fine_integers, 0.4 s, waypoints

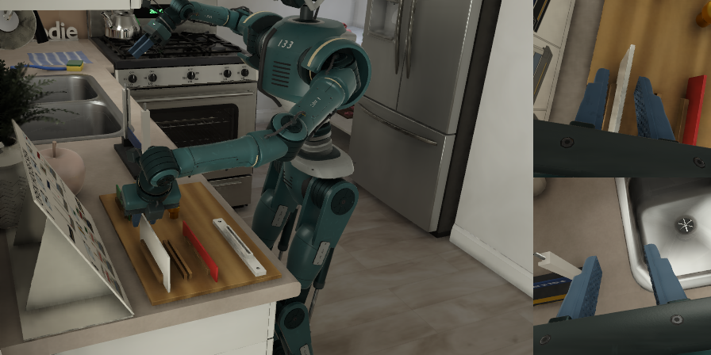R 406 -416 276, 75 0 -66, 0 -100 0, 43. L 589 346 87, 0 -57 -82, -100 0 0, 26. Base. Camera 880 1464 696, -42 -81 -40, -90 44 6
40630,-41590,27560,28647,-72,12854,4251,58926,34621,8693,18762,-18740,5913,2602,0,0,0

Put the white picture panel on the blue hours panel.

40605,-41588,27536,28646,-73,12855,4251,58923,34648,8747,18763,-18745,5919,2,-28,12,0
